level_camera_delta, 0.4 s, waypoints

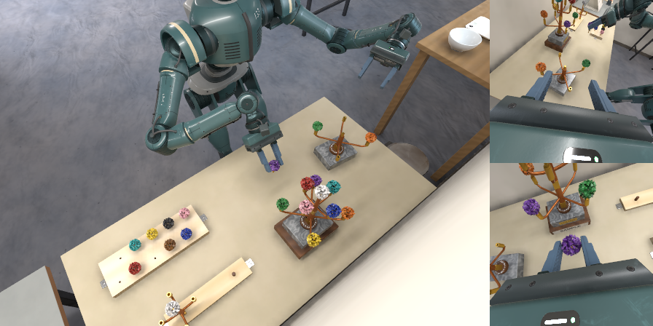R 71 758 467, 37 72 -59, -84 -1 -54, 35. L 411 675 747, -56 49 -67, -77 -1 64, 70. Base. Camera 945, -2 85 53, 100 3 0

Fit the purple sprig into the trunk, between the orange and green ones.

R614478598501455499488 L500500500
